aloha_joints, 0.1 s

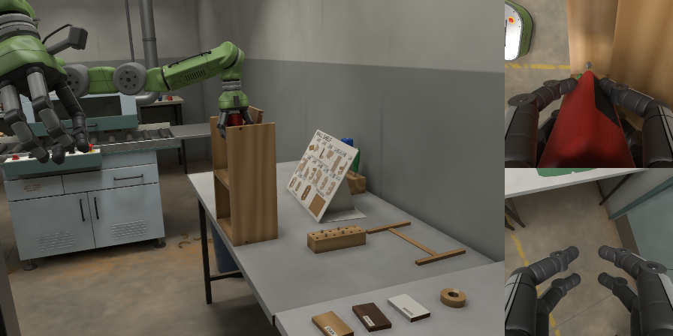R joints 35 26 76 31 46 -129 96, 580 -545 522, 41 -29 -87, 2 -95 33, 21, tips 19 -19 147, 18 19 147, -18 19 147, -18 -18 147. L joints 8 58 20 28 53 -131 -117, 710 266 356, 5 -8 -100, 92 38 1, 22, tips 20 17 144, 18 -20 145, -18 -16 144, -18 15 144. Torso joints 818. Base. Camera 872 -1065 640, -8 96 -28, 100 7 -4
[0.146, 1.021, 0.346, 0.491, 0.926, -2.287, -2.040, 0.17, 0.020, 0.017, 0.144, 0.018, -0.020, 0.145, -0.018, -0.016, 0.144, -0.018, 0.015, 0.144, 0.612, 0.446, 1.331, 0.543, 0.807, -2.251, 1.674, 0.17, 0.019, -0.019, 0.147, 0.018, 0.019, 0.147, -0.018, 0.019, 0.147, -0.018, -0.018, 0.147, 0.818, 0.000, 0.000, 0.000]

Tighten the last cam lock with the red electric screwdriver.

[0.146, 1.016, 0.354, 0.494, 0.929, -2.292, -2.037, 0.05, 0.018, -0.015, 0.125, 0.018, 0.029, 0.108, -0.018, 0.028, 0.113, -0.017, -0.028, 0.113, 0.614, 0.442, 1.333, 0.544, 0.808, -2.251, 1.673, 0.17, 0.019, -0.019, 0.147, 0.018, 0.019, 0.147, -0.018, 0.019, 0.147, -0.018, -0.018, 0.147, 0.818, 0.000, 0.000, 0.000]
